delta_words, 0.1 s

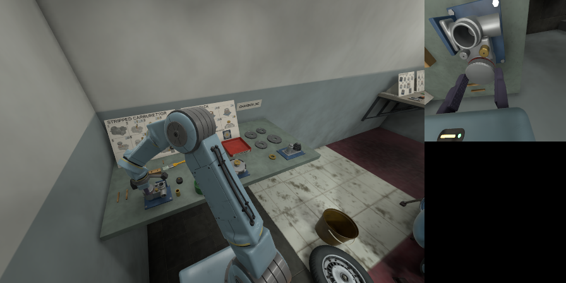R -296 571 381, 0 100 0, 43 0 -90, 50. Camera 1468, 0 60 80, 100 0 0

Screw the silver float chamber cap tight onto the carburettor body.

R left 12 up 1 near 3 cw 28 close 9
